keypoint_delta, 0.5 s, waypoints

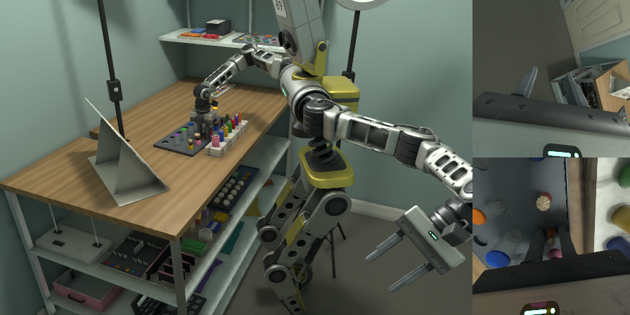R -150 777 1589, 0 100 0, 92 0 -39, 27. L 265 517 501, -71 70 -9, -50 -41 76, 50. Base. Camera 1606, 0 49 87, 100 0 0

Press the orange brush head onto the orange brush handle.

R500501500525499490475499511 L500500500 B500500500
